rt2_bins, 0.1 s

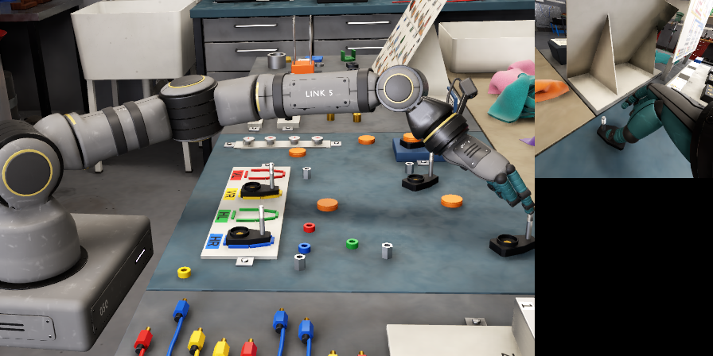R 738 87 78, 52 26 -81, 45 -89 0, 30, tips 12 10 105, 13 69 105, 5 37 62. Base. Camera 557 -836 469, -16 92 -37, 99 16 -4

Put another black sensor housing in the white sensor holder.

0 128 128 128 128 128 128 159 128 128 128 128 128 128 128 128 128 128 128 128
